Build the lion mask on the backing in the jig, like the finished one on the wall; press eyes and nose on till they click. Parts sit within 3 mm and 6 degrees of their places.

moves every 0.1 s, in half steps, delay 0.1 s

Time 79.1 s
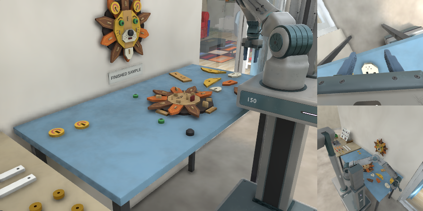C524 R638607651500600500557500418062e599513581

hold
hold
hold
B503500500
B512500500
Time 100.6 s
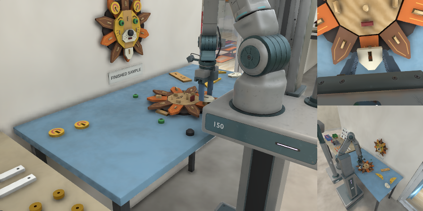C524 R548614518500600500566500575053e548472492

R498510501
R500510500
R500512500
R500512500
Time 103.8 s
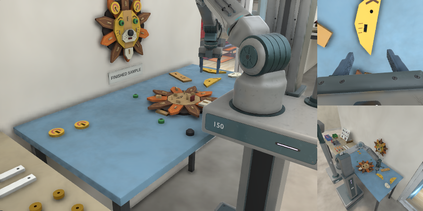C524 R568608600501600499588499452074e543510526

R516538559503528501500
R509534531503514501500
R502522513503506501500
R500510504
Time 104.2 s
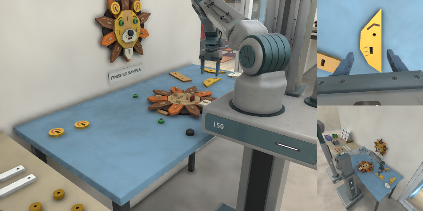C524 R570615608500600499581500441074e546519532

hold
hold
hold
R502512499
R504528498
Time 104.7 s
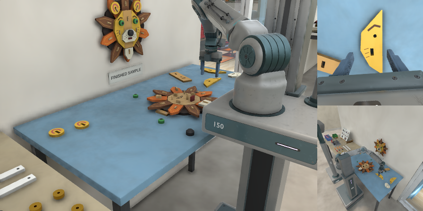C524 R570615608500600500580500440074e546520532

R505538497500502500500
R504538498
R502526499
R500514500500500500460
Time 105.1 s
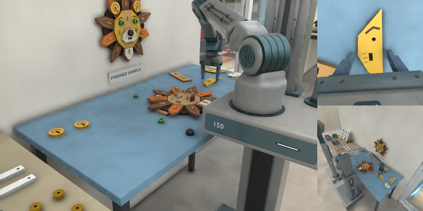C524 R571623608500600500580500440074e547525534

R499506498500500500460
R499504498500500500460
R500504500500500500490
R500504500500500500490
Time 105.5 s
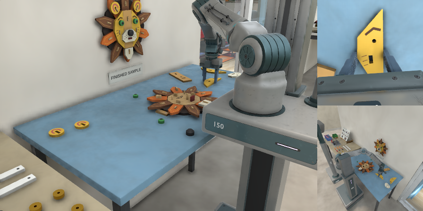C524 R571624608500600500580500440056e547525534

R500504500500500500490
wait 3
R500490500
R498472496500498500500
R491446487500494500500
R481428471500486500500
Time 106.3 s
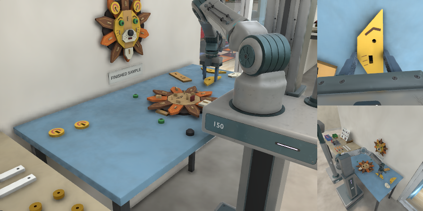C524 R570618607500600500581500441056e546520532

R466432448499472498500
R450448422499458498500e454418442
R438472401499448498500
R430488389497444499500
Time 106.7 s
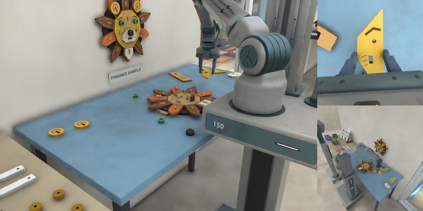C524 R562608594500600501592500461056e540507524

R428498386497442499500
R428500384497440499500
R428500384498440501500
R428498384498440501500
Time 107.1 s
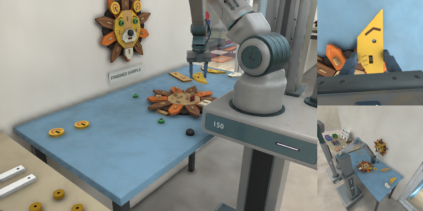C524 R545607567500600500599500510056e533488505

R428498384499440498500
R426500385499440498500
R427500387498442501500
R434500392498444501500
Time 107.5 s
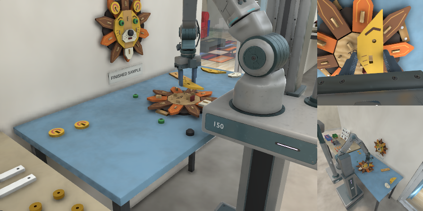C524 R529607542500600501585499552056e532478490

R444508409498452501500
R457516430500464500500
R473522458500478500500
R488520479498490501500
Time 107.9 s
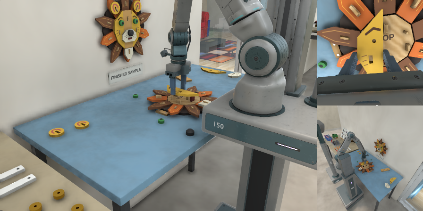C524 R519610526500600501567499574056e530476484

R496512493
hold
R500500500
hold
R500502500
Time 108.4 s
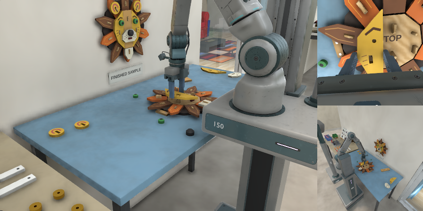C524 R519612525500600500566500575056e529476485

R501504502
R501508502499500498500
R501510502
R500510500
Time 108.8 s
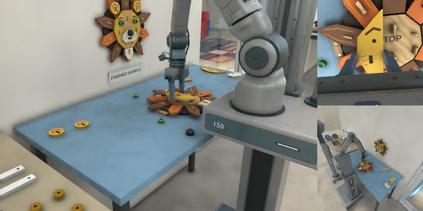C524 R519613526501600499566500575056e528478486

R500510500
R500510500
R500514500
R500516500
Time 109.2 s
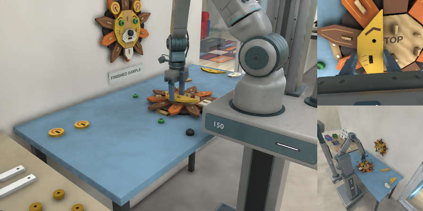C524 R519615526501600499566500575056e528479488

R500516500
R499514498
R499510498
hold
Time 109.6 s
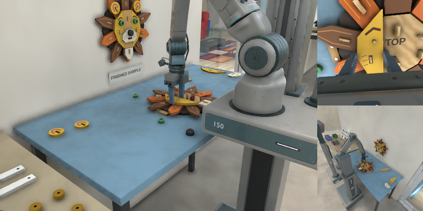C524 R519619526501600500566500575056e527481490

hold
R500502500500500500510
R500502500500500500508
hold
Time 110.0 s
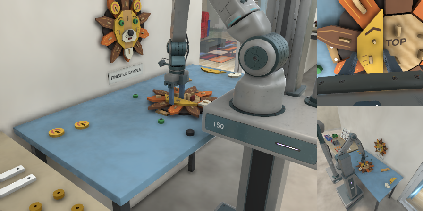C524 R519619526500600499566500575066e527481491

hold
R502492499
R500482500
R495466498
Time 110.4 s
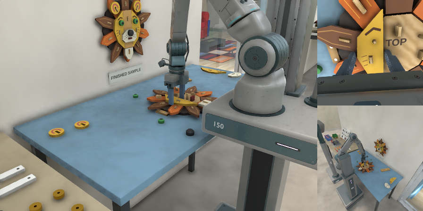C524 R519618526500600500566500575064e527480489

R486450494
R466450485500498500505
R442466473500496500500
R417484463500494500500
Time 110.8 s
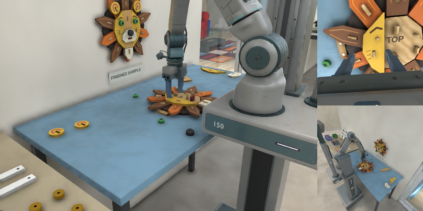C524 R514609523500600500566500575069e527475480

R397494455500494500500
R386498449500492500500
R383500448500492500500
R383502448500492500500
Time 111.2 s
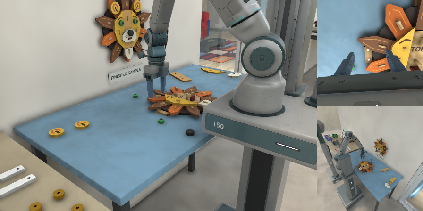C524 R492607514501600500562500579069e517478469

R382502446500492500500
R382500446501492502500
R385500447501494502500
R385500447499494503500
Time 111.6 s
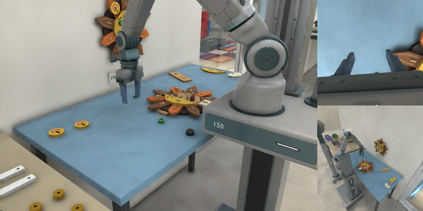C524 R467608502501600500557499582069e507485460

R383502448498492501500
R385502447500492500500
R389504450501492502500
R402514455501494502500
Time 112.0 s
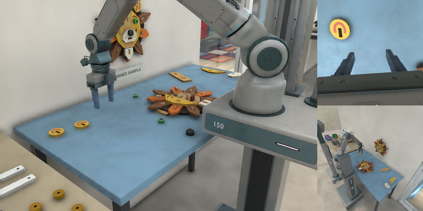C524 R442608491501600500553499585069e497495453

R423530466499494503500
R448538476
R473532491
R489520496
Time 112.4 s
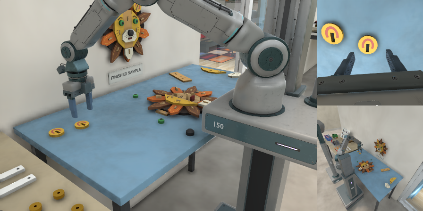C524 R427614484500600500550500587069e490506452

R497510499500500500500
hold
hold
hold
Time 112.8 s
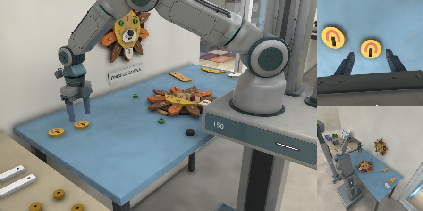C524 R426616484500600500550500587069e490507452

R501512502
R501526502
R501534502
R502534504
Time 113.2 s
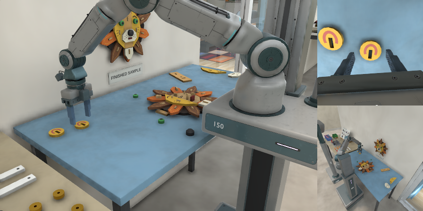C524 R426620484500600500550500587069e489509452

R501526502
R500514500500500500460
R502506499500500500460
R503504501500500500460
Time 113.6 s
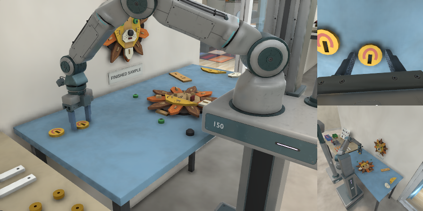C524 R426624485500600500550500587052e487512453

R500502500500500500490
R500502500500500500490
R500502500500500500490
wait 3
R500490500
R501474502
R511450508500498500500
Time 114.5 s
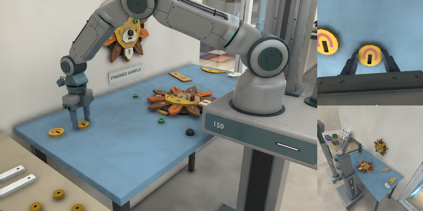C524 R426624485500600500550500587052e488511453

R521434516500494500500
R544434534500490500500
R565446551500484500500
R584468566500478500500
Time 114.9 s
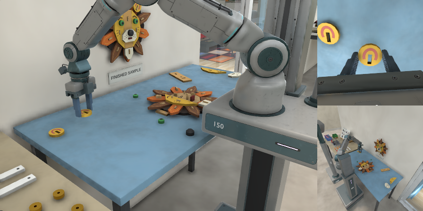C524 R431612488500600500546500589052e493501454

R597486575500476500500
R601496579499476498500
R603498579499474498500
R603500579502474499500
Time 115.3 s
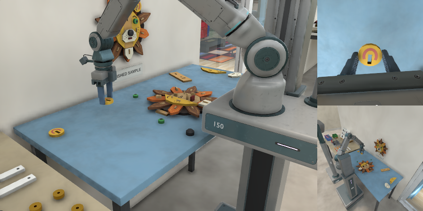C524 R451607504500600500530500595052e503490464

R603500579502474499500
R601498579500476500500
R601500579499476498500e547484555
R600500578499476498500e545488551
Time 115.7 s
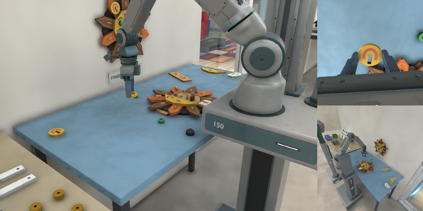C524 R476607523500600500509500600052e516484480

R595502571500476500500
R578512560500480500500
R560522544500486500500
R536526527502492499500
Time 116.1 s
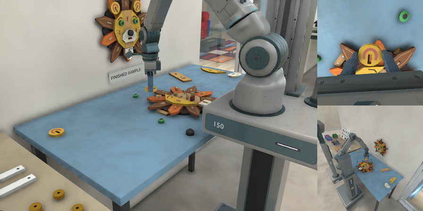C524 R495609537500600500493500600052e524483491

R516522514502496499500
R504512505
R500504500
hold
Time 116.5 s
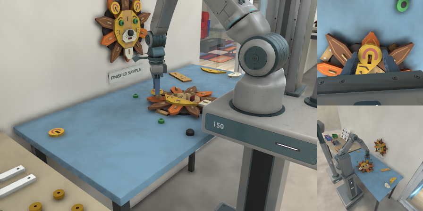C524 R498613540500600500490500600052e524485493

hold
R502504499
R502510499
R502512499
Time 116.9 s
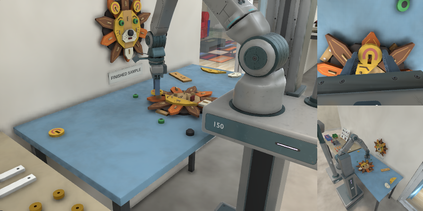C524 R498614540500600500490500600052e524486494

R500510500
R500508500498500501500
R500510500
R500512500
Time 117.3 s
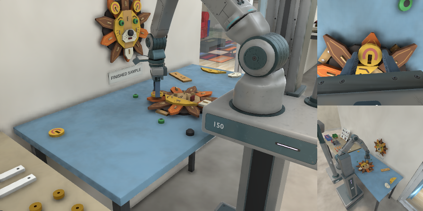C524 R498616540500600500490500600052e523487495

R500512500
R500512500
R500512500
R500508500
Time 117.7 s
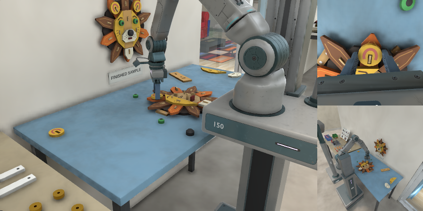C524 R498619540500600499490501600052e522489496

hold
hold
R502502499500500500510
R502502499500500500508
hold
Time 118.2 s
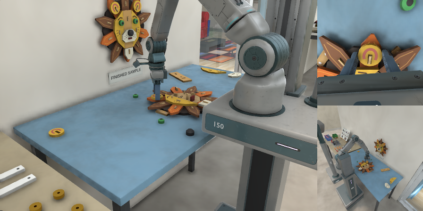C524 R498619540500600500490500600062e522489496

hold
R500494500
R500482500
R494466496
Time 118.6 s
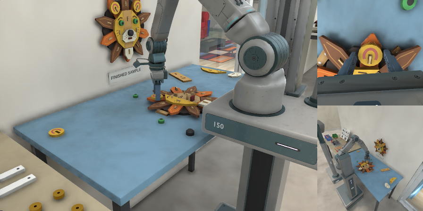C524 R498618540500600500490500600060e523488496

R487450491
R472450478500502500509
R450464462500504500500
R429482446500504500500
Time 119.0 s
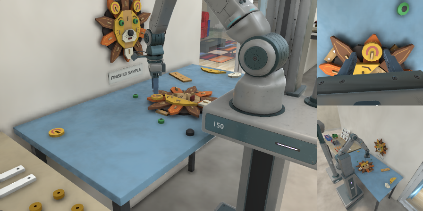C524 R495610538500600500491500600065e524483491

R411494432499504498500
R402500423499506498500
R400500422500506500500
R400500422501506502500
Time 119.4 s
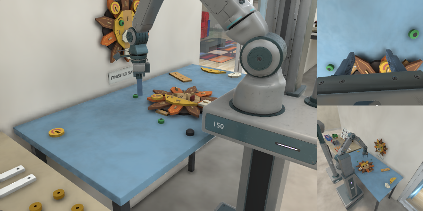C524 R475607522501600500495501600069e513485477

R400500422500506500500
R399502421500506500500
R399502421
R400500422501504502500
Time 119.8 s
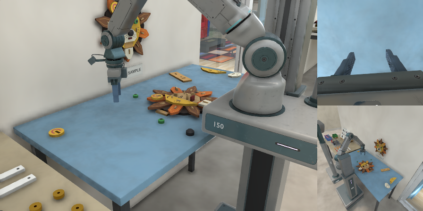C524 R453608505500600500500500600069e503490466

R400500422500506500500
R400502422500506500500
R400502422500506500500
R402502423499506503500
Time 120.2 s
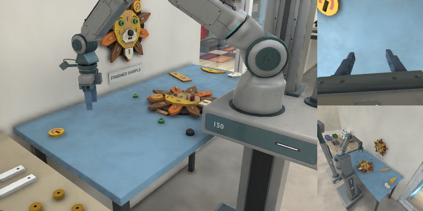C524 R431608488501600500504500600069e494500456

R405504424499504503500
R416514434500504500500
R434530448500504500500
R456538466
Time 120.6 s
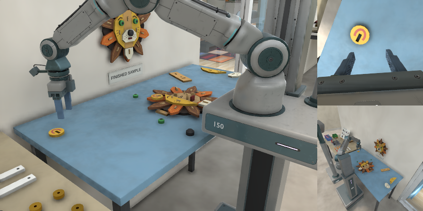C524 R412610473501600500507500600069e486515450

R476534483
R490522494
hold
hold
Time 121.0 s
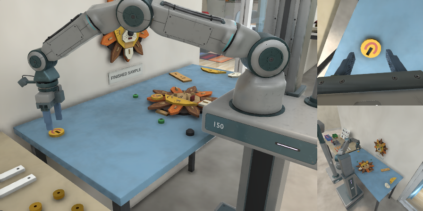C524 R407616470501600500508500600069e484520450

hold
hold
R500512500500502500500
R501526502
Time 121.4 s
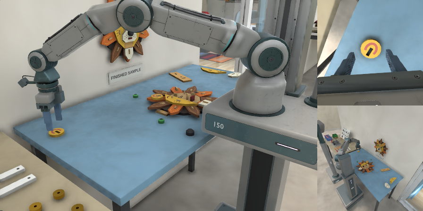C524 R407616470500600500508500600069e484521450

R499536503
R499534503
R501524502
R501512502500500500460
